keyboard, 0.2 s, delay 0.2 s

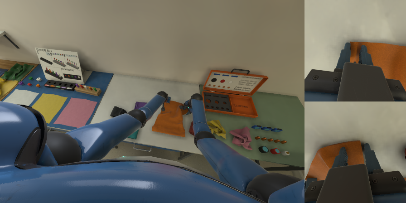R 294 873 450, -5 99 9, 46 10 -88, 40. L 127 869 553, 26 88 40, 93 -11 -36, 23. Base. Head 10 58. Camera 1688, 0 85 53, 100 0 0

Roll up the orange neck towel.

R> a1 w1 i1 x4 L> d2 f1 s1 l1 x10
